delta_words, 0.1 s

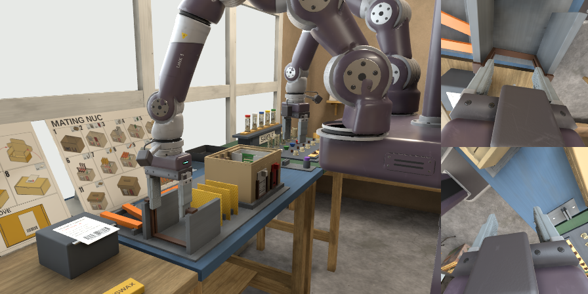R 256 223 1167, 0 100 0, -47 0 88, 70. L -115 289 709, 0 100 0, 85 0 -53, 75. Base. Camera 379, 0 21 98, 100 1 0

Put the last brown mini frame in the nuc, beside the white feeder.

R right 0 L up 2 tipaway 0 open 15 B500500500
